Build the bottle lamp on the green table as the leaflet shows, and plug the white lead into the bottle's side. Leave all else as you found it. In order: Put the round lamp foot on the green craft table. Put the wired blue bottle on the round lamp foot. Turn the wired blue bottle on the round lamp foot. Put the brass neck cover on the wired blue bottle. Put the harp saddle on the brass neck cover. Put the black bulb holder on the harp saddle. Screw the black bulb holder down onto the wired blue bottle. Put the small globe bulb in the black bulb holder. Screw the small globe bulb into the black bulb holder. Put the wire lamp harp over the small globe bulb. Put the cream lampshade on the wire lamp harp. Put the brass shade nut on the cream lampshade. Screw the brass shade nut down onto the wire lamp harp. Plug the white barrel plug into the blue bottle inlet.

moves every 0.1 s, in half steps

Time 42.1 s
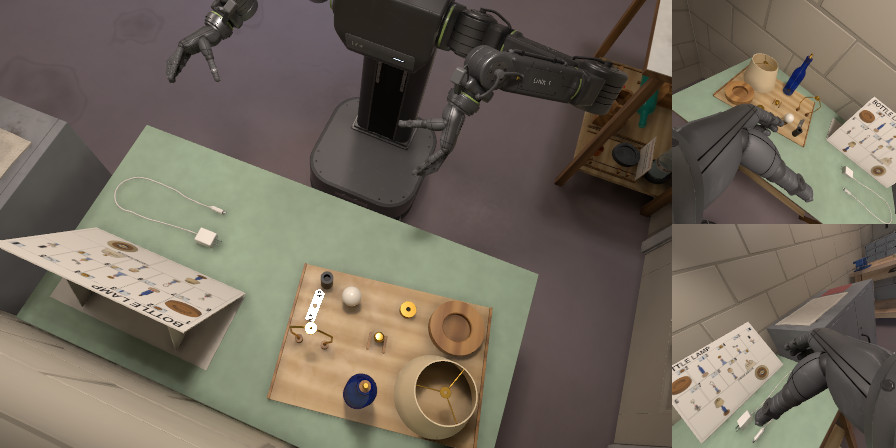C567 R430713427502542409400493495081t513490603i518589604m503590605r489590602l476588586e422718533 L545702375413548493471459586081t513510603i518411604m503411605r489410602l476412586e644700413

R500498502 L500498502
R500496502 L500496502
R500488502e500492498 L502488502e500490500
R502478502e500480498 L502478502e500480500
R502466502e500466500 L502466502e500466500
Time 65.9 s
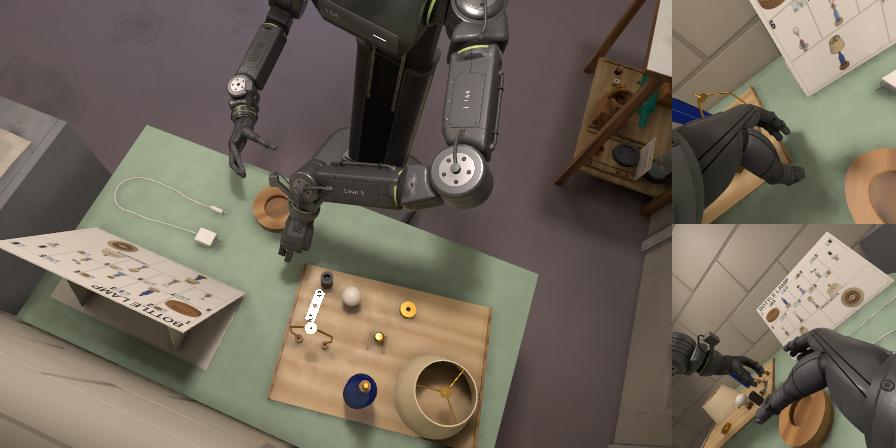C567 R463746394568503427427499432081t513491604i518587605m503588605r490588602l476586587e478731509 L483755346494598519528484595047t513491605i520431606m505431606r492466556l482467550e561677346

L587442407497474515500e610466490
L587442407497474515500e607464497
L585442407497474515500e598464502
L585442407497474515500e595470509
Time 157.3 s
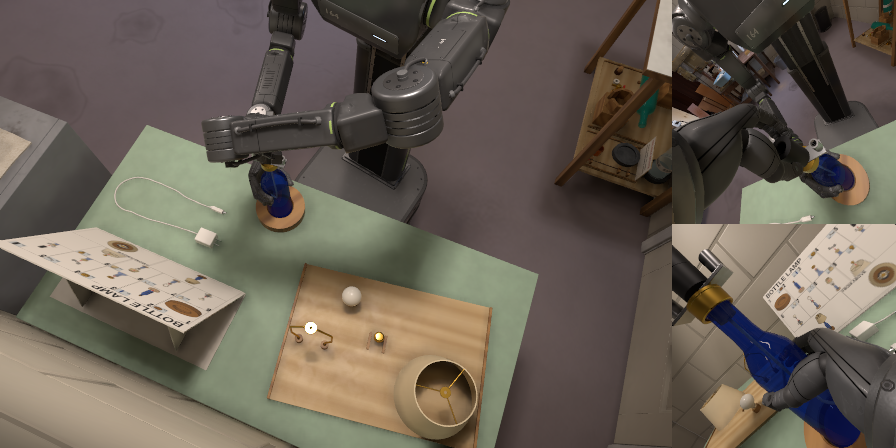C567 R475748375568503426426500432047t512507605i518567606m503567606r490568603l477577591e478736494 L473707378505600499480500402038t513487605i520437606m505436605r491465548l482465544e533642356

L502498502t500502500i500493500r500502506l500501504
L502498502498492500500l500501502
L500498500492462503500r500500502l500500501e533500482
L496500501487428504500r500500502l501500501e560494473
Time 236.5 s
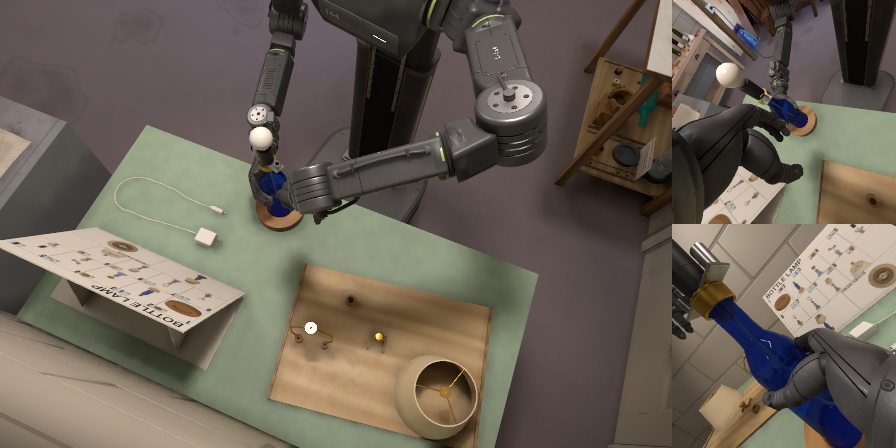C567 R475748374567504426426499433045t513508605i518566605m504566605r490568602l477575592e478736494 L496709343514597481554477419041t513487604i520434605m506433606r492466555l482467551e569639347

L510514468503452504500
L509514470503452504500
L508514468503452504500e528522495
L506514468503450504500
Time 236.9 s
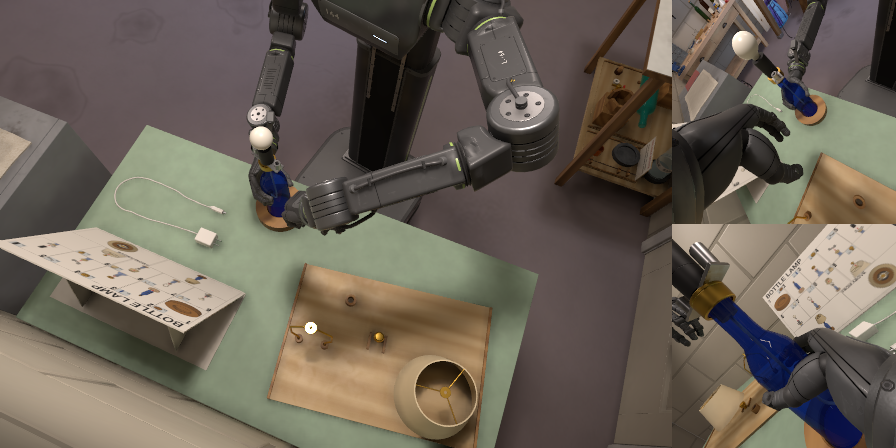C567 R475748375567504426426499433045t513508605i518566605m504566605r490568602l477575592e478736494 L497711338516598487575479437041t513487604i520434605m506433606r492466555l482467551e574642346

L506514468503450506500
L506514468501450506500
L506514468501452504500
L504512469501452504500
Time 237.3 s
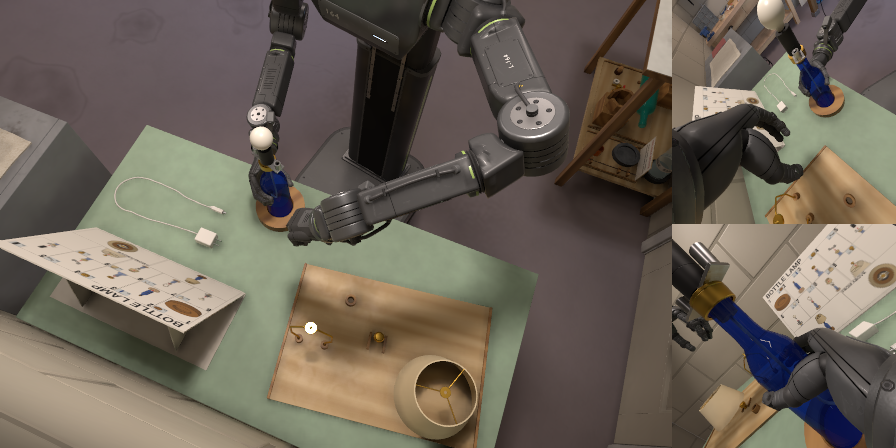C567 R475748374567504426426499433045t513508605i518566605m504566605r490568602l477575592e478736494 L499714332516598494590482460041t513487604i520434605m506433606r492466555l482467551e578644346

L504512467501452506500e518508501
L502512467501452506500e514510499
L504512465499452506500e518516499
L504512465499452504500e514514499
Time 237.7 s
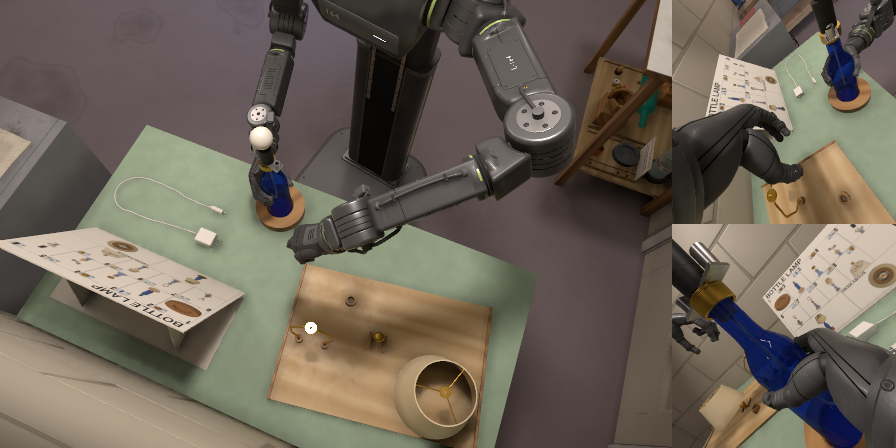C567 R475748374567504426426499433045t513508605i518566605m504566605r490568602l477575592e478736494 L499716327515599499598485487041t513487604i520434605m506433606r492466555l482467551e581645346

L504514465499450504500e512512500
L501514463499450504500e508514499
L501514463499450506500e508514499
L501514463497452507500e508516499
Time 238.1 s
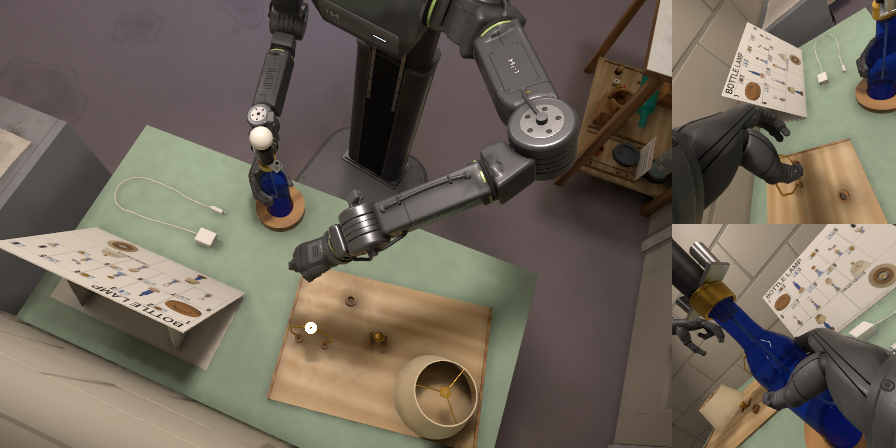C567 R475748374567504426426499433045t513508605i518566605m504566605r490568602l477575592e478736494 L499719320512599503598488515041t513487604i520434605m506433606r492466555l482467551e582647346

L503514463497452505500e500510498
L503514463497452505500e500512498
L501514463497450505500e495514497
L501514463497450505500
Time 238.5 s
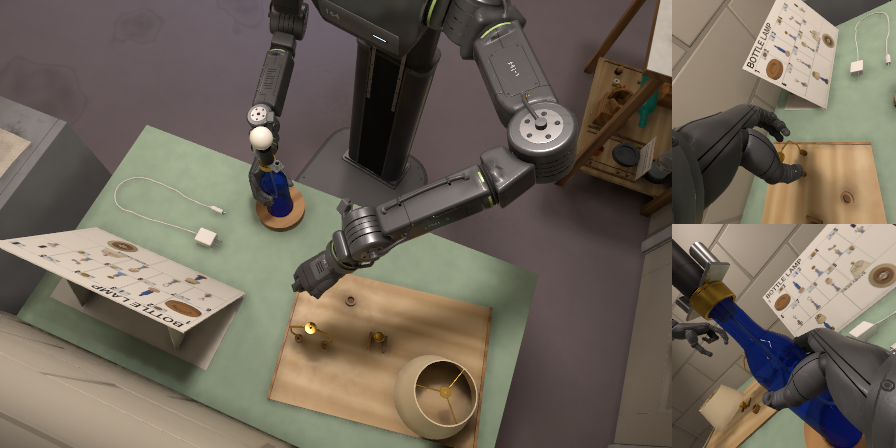C567 R475748374567504426426499433045t513508605i518566605m504566605r490568602l477575592e478736494 L500721314508600504590491542041t513487604i520434605m506433606r492466555l482467551e583649346

L501512463497450505500
L503514463497452505500
L503514463495452505500e489520496
L501514463494450503500
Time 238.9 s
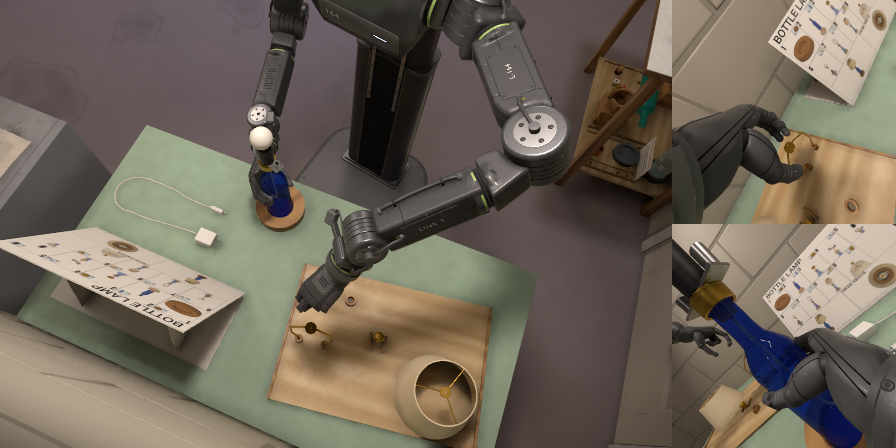C567 R475748374567504426426499433045t513508605i518566605m504566605r490568602l477575592e478736494 L500724307505600504575494565041t513487604i520434605m506433606r492466555l482467551e581651345

L501514463494450503500
L501514463494450503500
L501512463494450503500
L501514463494452503500
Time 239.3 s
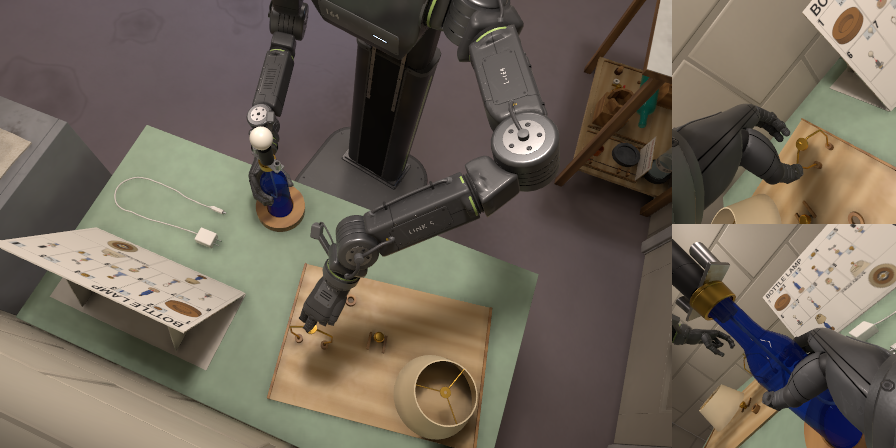C567 R475748374567504426426499433045t513508605i518566605m504566605r490568602l477575592e478736494 L500727300502600503554497584041t513487604i520434605m506433606r492466555l482467551e578654345

L502512465494454503500
L502512467494456501500
L502508475496464501500
L501506482496474501500
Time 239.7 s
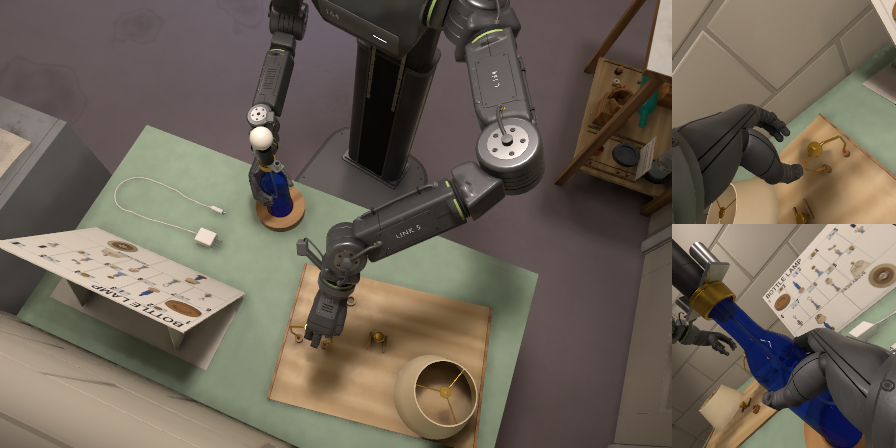C567 R475748374567504426426499433045t513508605i518566605m504566605r490568602l477575592e478736494 L501729294500600501531499595041t513487604i520434605m506433606r492466555l482467551e573656344

L501504492498484500500
hold
hold
L500498502
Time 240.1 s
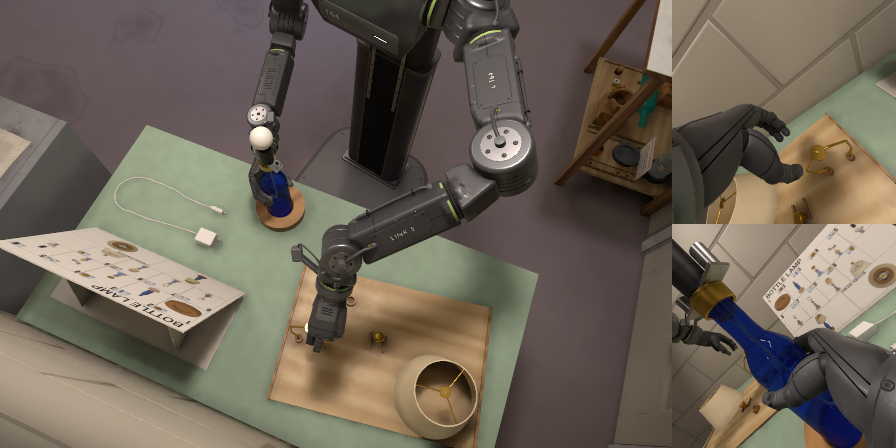C567 R475748374567504426426499433045t513508605i518566605m504566605r490568602l477575592e478736494 L501730293500600500524500597041t513487604i520434605m506433606r492466555l482467551e571657344

Le496494501
hold
hold
hold
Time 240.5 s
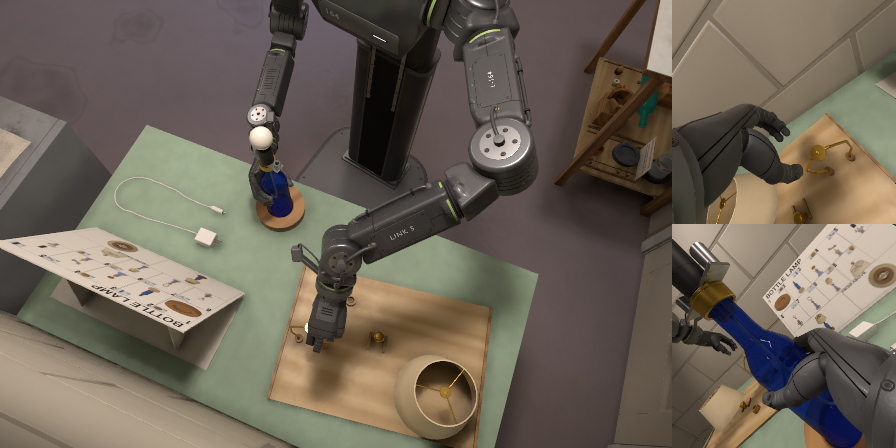C567 R475748374567504426426499433045t513508605i518566605m504566605r490568602l477575592e478736494 L501729293500600500524500597041t513487604i520434605m506433606r492466555l482467551e571656344

hold
L491518506
L479538508
L473554509
L473556509
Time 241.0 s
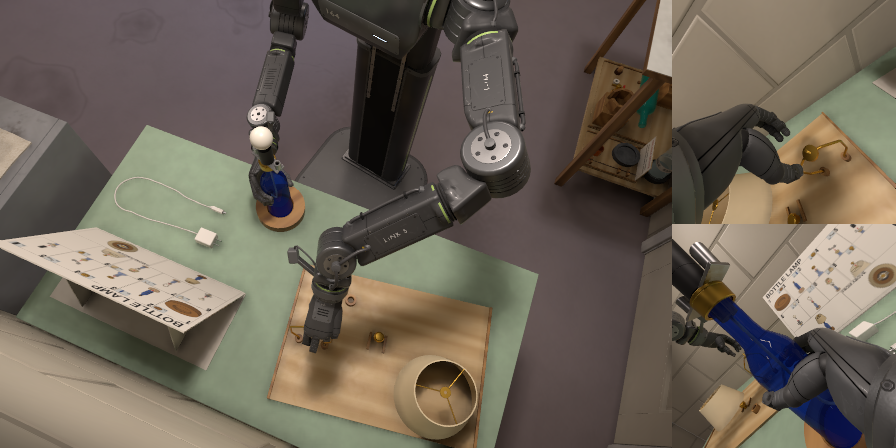C567 R475748374567504426426499433045t513508605i518566605m504566605r490568602l477575592e478736494 L498735293500600500524500597041t513487604i520434605m506433606r492466555l482467551e568659344

L483550507
L491540506
L497526505
hold
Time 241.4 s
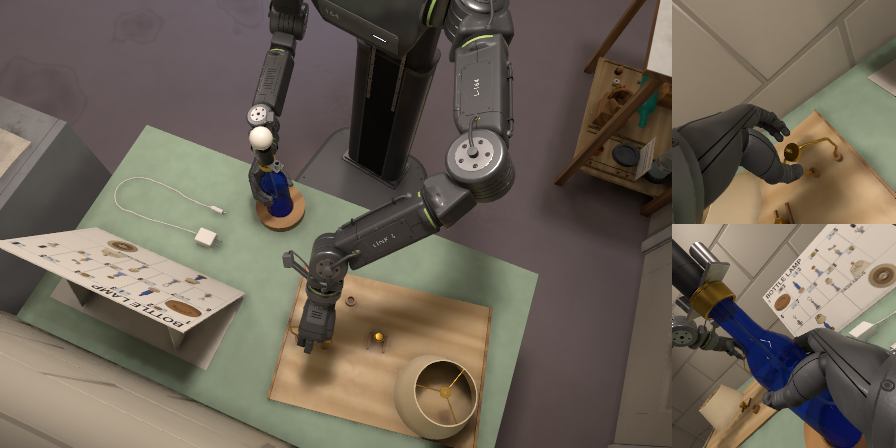C567 R475748374567504426426499433045t513508605i518566605m504566605r490568602l477575592e478736494 L496742294500600500524500597041t513487604i520434605m506433606r492466555l482467551e564664344

hold
Lt500497500i500503500m500503500
Lt500495500i500505500m500505500
Li500505500m500506500
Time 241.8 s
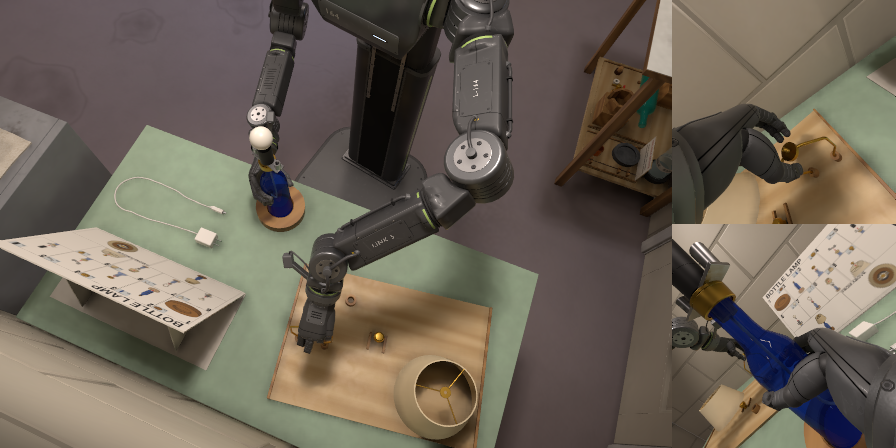C567 R475748375567504426426499433045t513508605i518566605m504566605r490568602l477575592e478736494 L496743294500600500524500597037t513485604i520436605m506436606r492466555l482467551e564664344

Lt500496500i500505500m500506500
Lt500496500i500505500m500506500
Li500505500m500506500
Lt500497500i500505500m500506500
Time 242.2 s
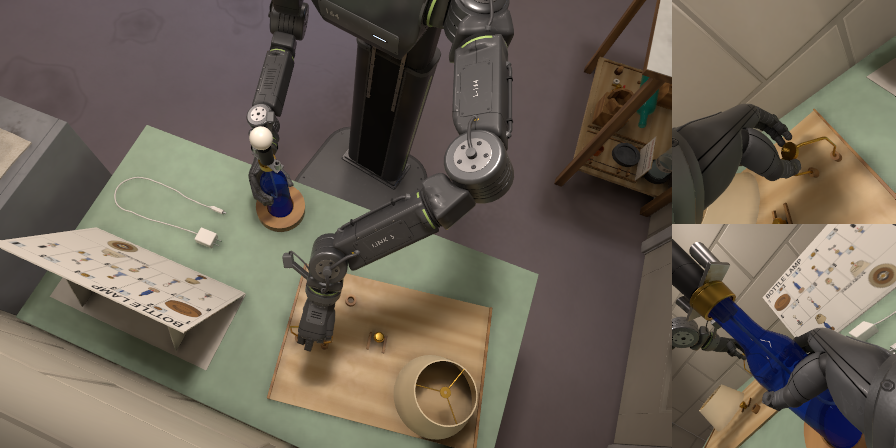C567 R475748374567504426426499433045t513508605i518566605m504566605r490568602l477575592e478736494 L496743294500600500524500597027t513481604i520441605m506442606r492466555l482467551e564664344

Lt500496500i500505500m500506500
Lt500496500i500505500m500506500
L500498502t500501500i500505500m500501499
hold
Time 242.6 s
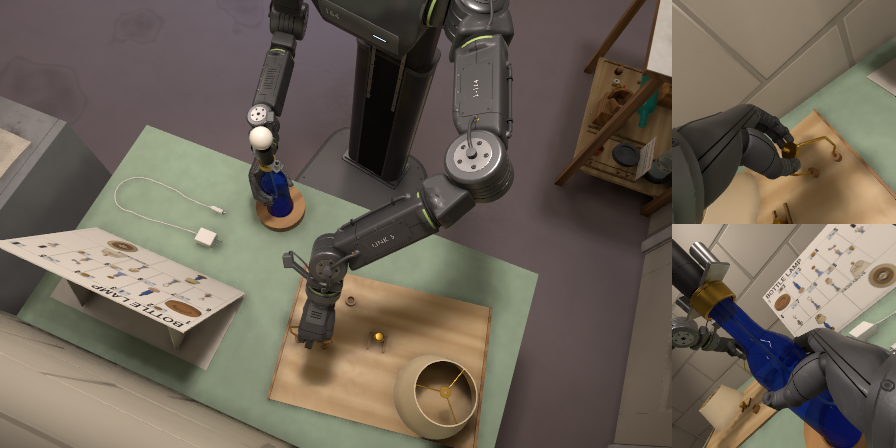C567 R475748374567504426426499433045t513508605i518566605m504566605r490568602l477575592e478736494 L496743294500600500524500597020t513480605i520447606m506448606r492466555l482467551e564664344

Rt498529496m500490498r501492499l500497501 Lt500492498i500503499m499505498r500500499l500500499
Lt501483496i499504498m499508497r500500497l501500498
Lt501487497i499503498m500506498
Lt501487497i499505498m500506498l501500498
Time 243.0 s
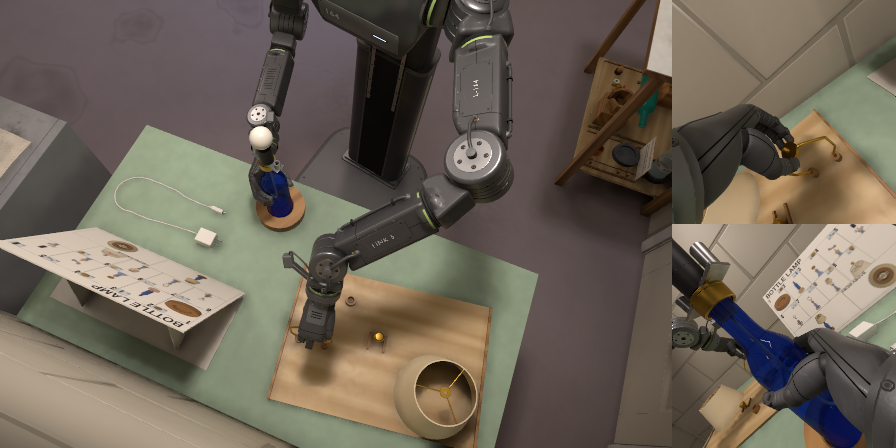C567 R475748374567504426426499433045t513508605i518566605m504566606r490568602l477575592e478736494 L496743294500600500524500597018t513479604i520448605m505449605r492466554l482467549e564664344

Lt501487497r500500498l501500498
Lr500500498
Lm500507497r500500498l500500498
Lr500500498l500500498
hold
Lt501486496i499506498r499500498l500500498
hold
Lm499508497r500499498l500499499
Lt502485496l500499499
Rl502497501 L498496502r500499499
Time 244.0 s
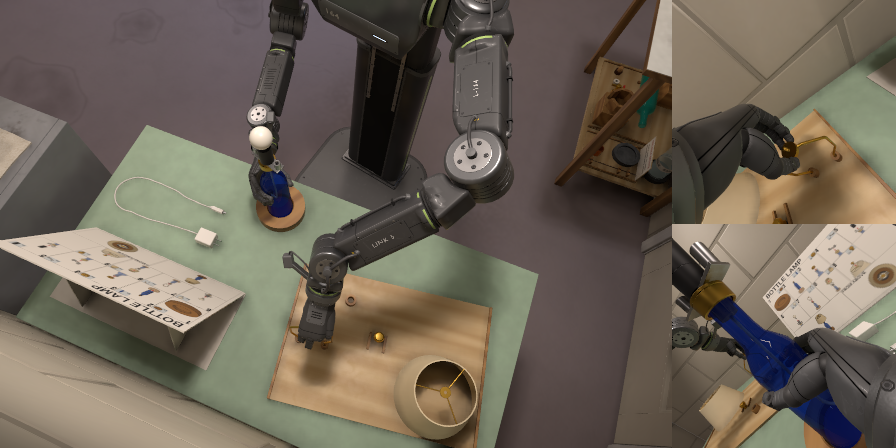C567 R475748374567504426426499433045t513508605i518566605m504566606r490568602l477575592e478736494 L496743294500600500524500597017t513478604i520448605m505449605r492465548l482466544e564664344

Li498507498r500499499l500499499
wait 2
L501480504e502484500
R503500504 L501464504e504476499
R503500504500500502500 L501446508e510466500
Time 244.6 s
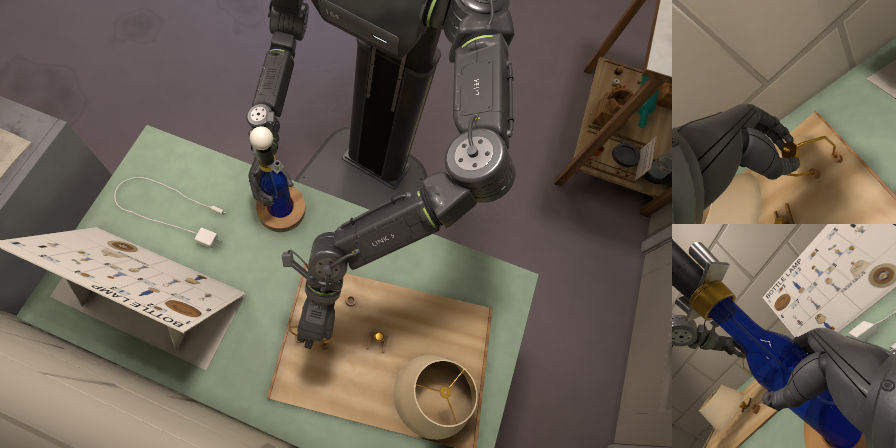C567 R475748374567504426426499433045t513508605i518566605m504566606r490568602l478576591e478736494 L496740294500600500524500597017t513478604i519448605m505449605r492465547l482466543e564662344

L503432516500502500500
R502500502500500502500 L506416535500506500500t502483495m500509496r499499500l500499500
R502500502498500502500 L510400553502508500500t501482495i499508498m500510496
R502500502499500504500 L510388567502510500500e552436507
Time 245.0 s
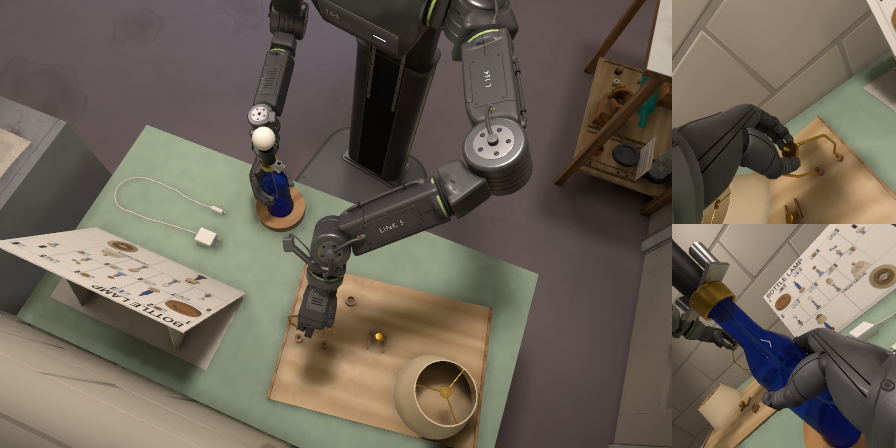C567 R476748374567505426426498433045t513508605i518566605m504566606r490568602l478576591e479736494 L497728298500600500527500596017t514478604i519447605m506449605r491464547l482465543e570655344

R503500504 L512380575502512498500e551434511
L512378579502512498500e552434515
R500500502 L512376579502512498500e548438518
L512376579502512500500e542442519
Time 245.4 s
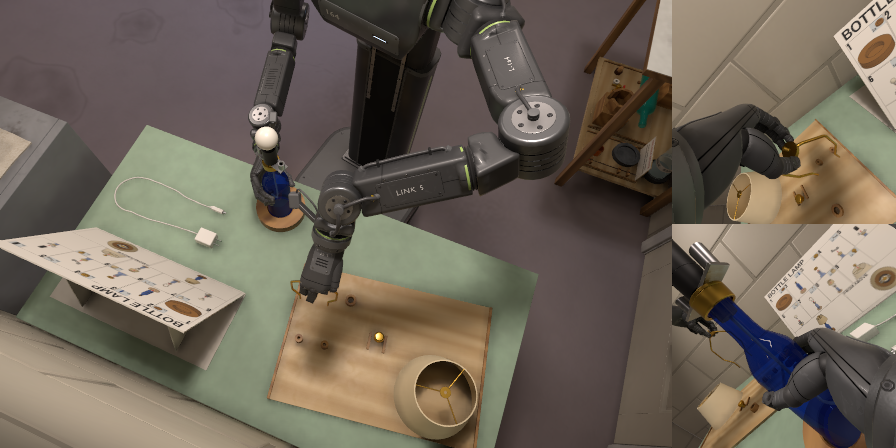C567 R476748375567506426426497433045t513508605i518566605m504566606r490568602l478576591e479736494 L499708310500600500533500595017t514478604i520448606m506449605r491464547l482465543e579644346

R500498502500500500500 L512376579502512500500e540444521
L513376581504512499500e535448522
L513376581504514497500e532438529
L513376581502514498500e525420538
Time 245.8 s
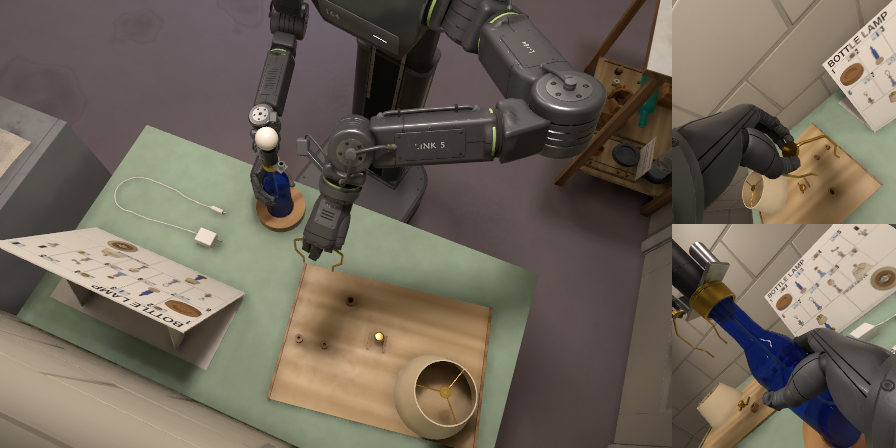C567 R476748374567506426426497433045t513508605i518566605m504566606r490568602l478576591e478736494 L501688323500600501539499592017t514478604i520448606m506449605r491464547l482465543e586635350

L511376581502514498500t499482495i499508497m499510495e520412545
L503378583502516498500e511412549
L489384587504518497500e499414551
L466396592504516497500e473410554
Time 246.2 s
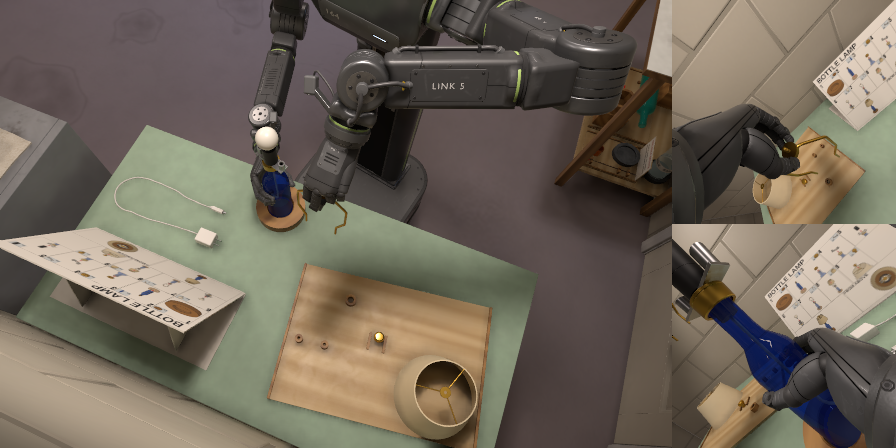C567 R476748374567506426426497433045t513508605i518566605m504566606r490568602l478576591e479736494 L501668336501600501547498588017t512478605i520448605m506449605r491464547l482465543e588621358

Rr500492499l500497501 L440412592502514498500e448416550
L415436589502512500500e420432539
L395458584502512500500e400450530
L382478578502512500500e385466525
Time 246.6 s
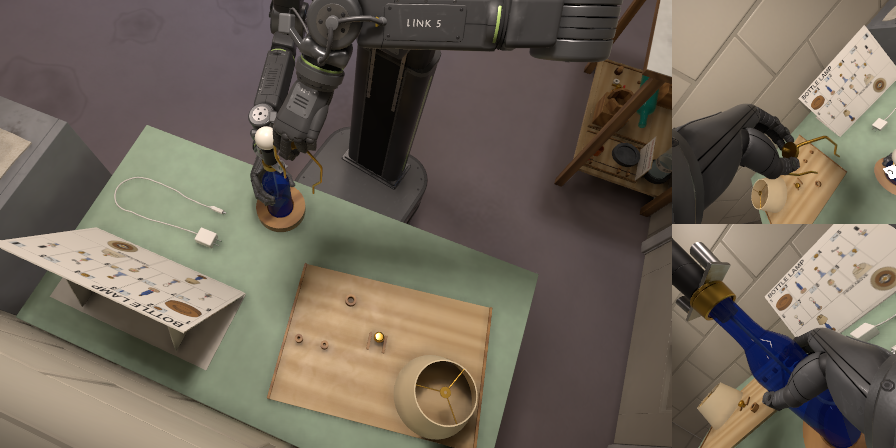C567 R476748375567506426426497433045t513508605i518566605m503566606r490568602l477575592e479736494 L489656350502600502554497584017t512478605i520448605m506449605r491464547l482465543e577608365

R500500502 L377494573502512500500e378478522
L378514569502514500500e380492520
L390534565502514502500t502482494
L424568550502514502500
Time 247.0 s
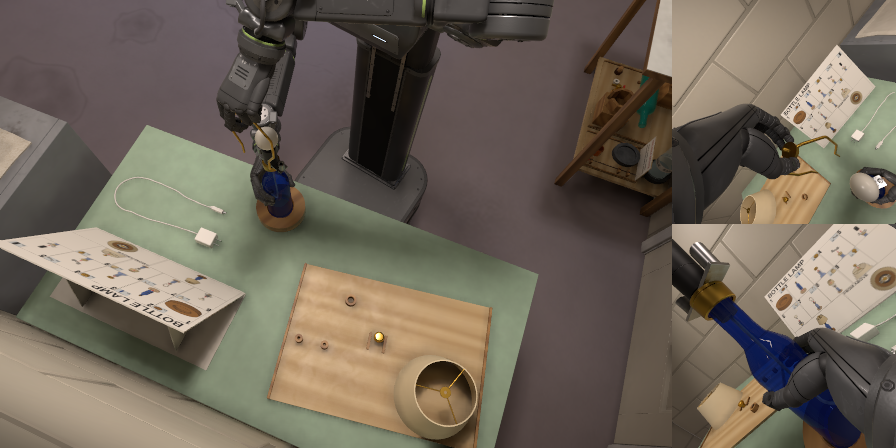C567 R476748375567506426426497433045t513508605i518566605m504566606r490568602l477575592e479736494 L469657362504600503560495580017t512478605i520448605m506449605r491464547l482465543e557606369

L462592537500514502500
L503590536
L530570543e505502495
L544542551e517490505
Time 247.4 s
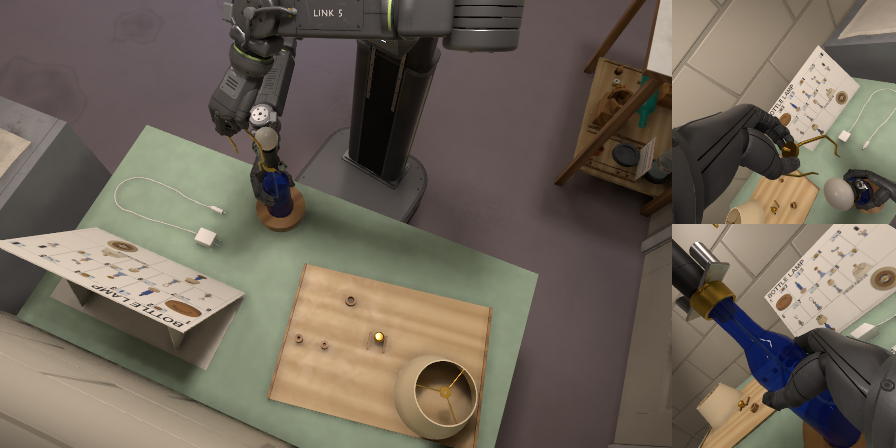C567 R476748374567506426426497433045t513508605i518566605m504566606r490568602l477575592e479736494 L466671368503600503564496576017t513478604i520448605m506449605r491464547l482465543e552609367

L546522553e522484508
L541512545e518486509
L533506537
L520502523
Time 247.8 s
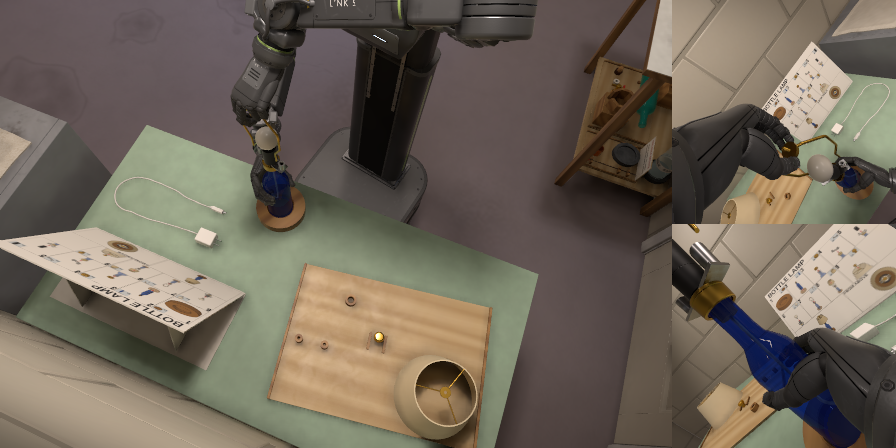C567 R476748375567506426426497433045t513508605i518566605m504566606r490568602l477575592e479736494 L473674376503600503565496576017t513478604i520448605m506449605r491464547l482465543e555606369

L510500512
hold
hold
hold
L500502502
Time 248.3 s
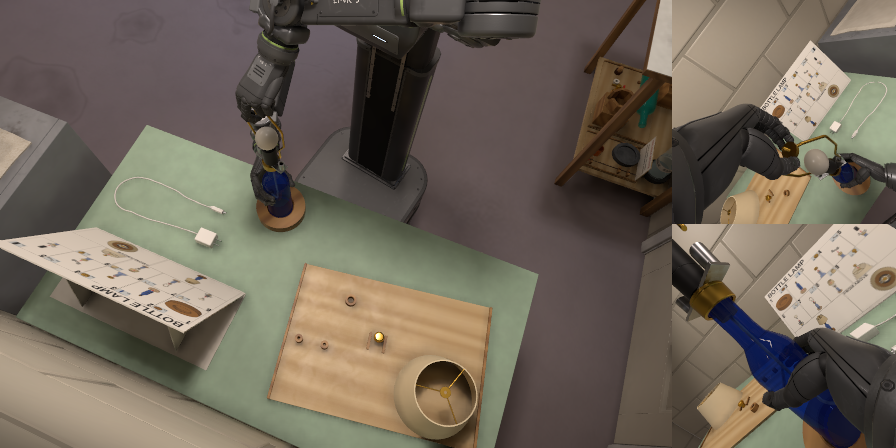C567 R476748375567506426426497433045t513508605i518566605m504566606r490568602l477575592e479736494 L474675377503600503564496576017t513478604i520448605m506449605r491464547l482465543e556606369

L500506500498502498500
L500508500496502499500
L500510500
L500512500496502501500
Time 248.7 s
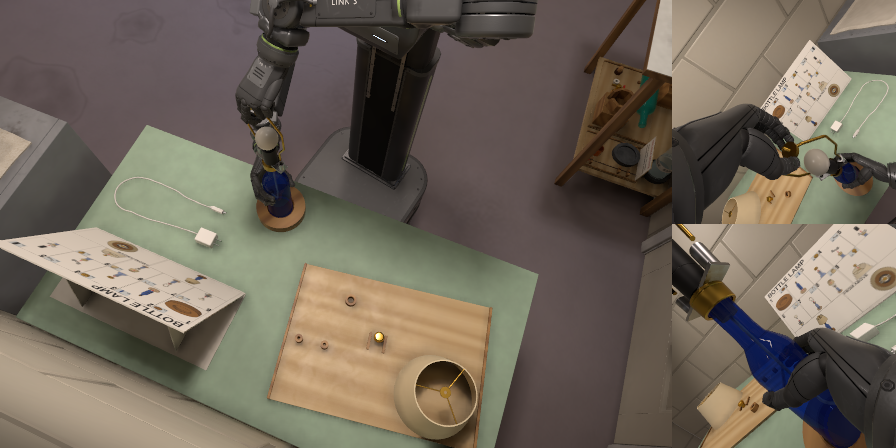C567 R476748375567506426426497433045t513508605i518566605m504566606r490568602l477575592e479736494 L474676377503600501565497576017t513478604i520448605m506449605r491464547l482465543e555606369

L500512500
L500512500
L502512502
L502514502
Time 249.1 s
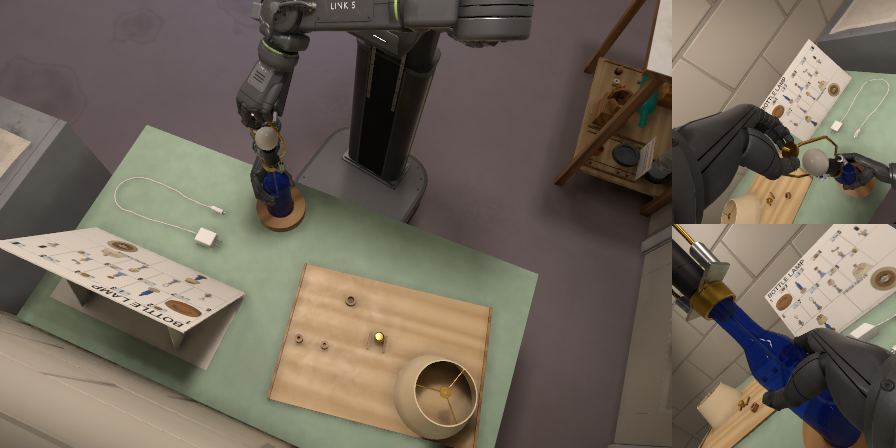C567 R476748375567506426426497433045t513508605i518566605m504566606r490568602l477575592e479736494 L474678377503600501566497575017t513478604i520448605m506449605r491464547l482465543e554606369

L500514502
L500514502
L500512502t500482495i499507498m499511494
L500512502
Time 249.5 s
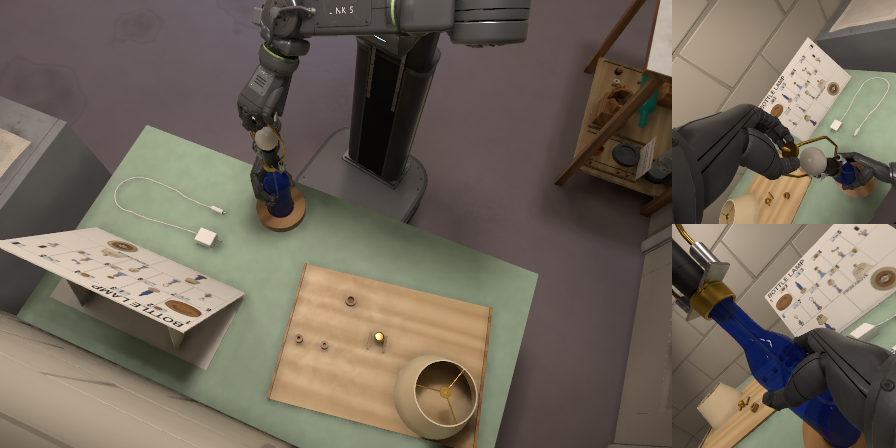C567 R476748375567506426426497433045t513508605i518566605m504566606r490568602l477575592e479736494 L474681377503600501566497575017t513478604i520448605m506450605r491464547l482465543e553607368

L500512502
L500510502
L500498502
Rm501489497r500492498
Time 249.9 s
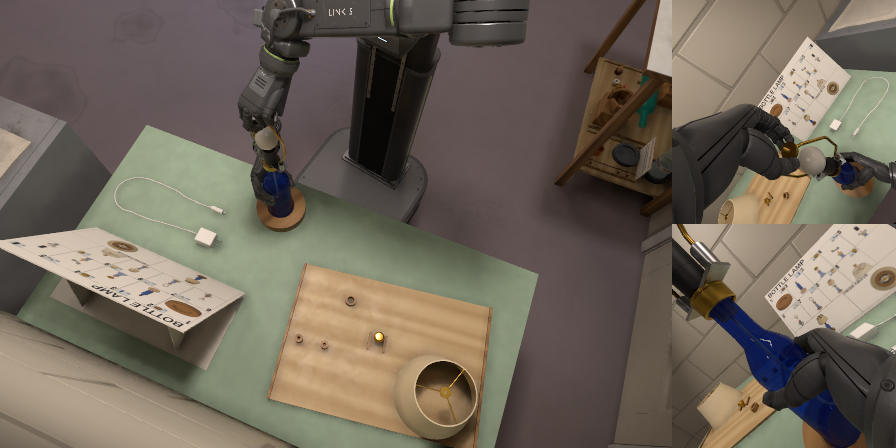C567 R476748375567506426426497433045t513508605i518566605m504566606r490568602l477575592e479736494 L474681377503600501566497575017t513479604i520449605m505450604r491464547l482465543e553608368

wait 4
L502500502t501485496i499504499m499508497
Lt500494499i500502500m500503499
Lt500501500i500499500m500499500
Lt500501500
Lt500502500i500498500m500499500
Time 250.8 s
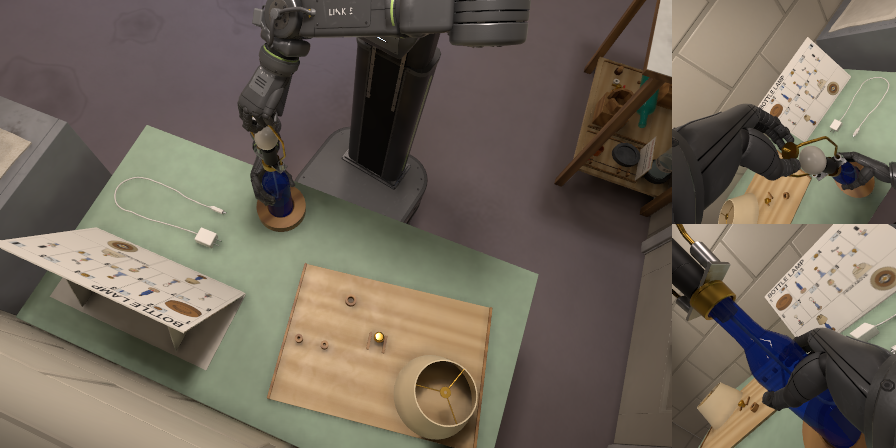C567 R476748375567506426426497433045t513508605i518566605m504566606r489568602l477575592e479736494 L474681377503600501566497575020t512481605i520447605m505448605r491464547l482465543e553608368

Lt500502500i500497500m500498500
Lt500504500i500496500m500496500
hold
Lt500501500i500496500m500495500r500500501l500500501
